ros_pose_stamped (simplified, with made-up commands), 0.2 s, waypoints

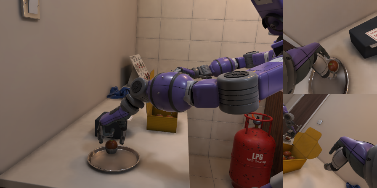R 594 -159 177, 49 56 -67, 45 50 74, 25, tips 15 19 124, 15 74 126, 6 43 74, -10 40 66. L 606 434 48, 4 -7 -100, -89 -45 0, 37, tips 15 -11 125, 14 -83 125, 6 -43 74, -10 -40 66. Base. Camera 176 1079 399, 43 -87 -22, -89 -45 5
right_pose: {position: {x: 0.5942, y: -0.1588, z: 0.1769}, orientation: {x: 0.325, y: 0.855, z: 0.379, w: 0.143}}
right_gripper: {position: 0.0248}
right_thumb: {thumb_x: 0.0146, thumb_y: 0.0191, thumb_z: 0.1244}
right_index: {index_x: 0.0149, index_y: 0.0743, index_z: 0.1256}
right_middle: {middle_x: 0.0061, middle_y: 0.0434, middle_z: 0.0742}
right_ring: {ring_x: -0.0100, ring_y: 0.0401, ring_z: 0.0659}
left_pose: {position: {x: 0.6065, y: 0.4336, z: 0.0484}, orientation: {x: 0.851, y: -0.523, z: 0.035, w: 0.022}}
left_gripper: {position: 0.0370}
left_thumb: {thumb_x: 0.0148, thumb_y: -0.0109, thumb_z: 0.1247}
left_index: {index_x: 0.0145, index_y: -0.0827, index_z: 0.1254}
left_middle: {middle_x: 0.0064, middle_y: -0.0433, middle_z: 0.0738}
left_ring: {ring_x: -0.0099, ring_y: -0.0402, ring_z: 0.0659}
base: {forward: 0.0000, left: 0.0000, turn_left: 0.000}

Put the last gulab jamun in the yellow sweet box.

right_pose: {position: {x: 0.5944, y: -0.1588, z: 0.1769}, orientation: {x: 0.325, y: 0.855, z: 0.379, w: 0.143}}
right_gripper: {position: 0.0244}
right_thumb: {thumb_x: 0.0148, thumb_y: 0.0190, thumb_z: 0.1244}
right_index: {index_x: 0.0143, index_y: 0.0741, index_z: 0.1258}
right_middle: {middle_x: 0.0061, middle_y: 0.0434, middle_z: 0.0743}
right_ring: {ring_x: -0.0100, ring_y: 0.0400, ring_z: 0.0660}
left_pose: {position: {x: 0.6065, y: 0.4336, z: 0.0314}, orientation: {x: 0.851, y: -0.523, z: 0.035, w: 0.021}}
left_gripper: {position: 0.0340}
left_thumb: {thumb_x: 0.0148, thumb_y: -0.0139, thumb_z: 0.1247}
left_index: {index_x: 0.0145, index_y: -0.0796, index_z: 0.1254}
left_middle: {middle_x: 0.0064, middle_y: -0.0433, middle_z: 0.0734}
left_ring: {ring_x: -0.0099, ring_y: -0.0400, ring_z: 0.0654}
